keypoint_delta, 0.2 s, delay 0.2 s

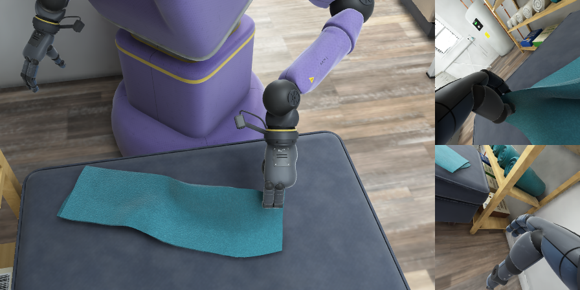R -442 824 922, 0 100 0, -57 0 -82, 83, tips 17 -11 104, 26 92 107, 7 92 107. L 108 786 515, 0 99 -14, -1 14 99, 2, tips 17 -32 104, 26 -50 106, 7 -50 106. Camera 1341, 0 77 64, 100 0 0

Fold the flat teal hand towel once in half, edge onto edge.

R500500500 L501451514501491450501486460t501486495i500512494m500507497
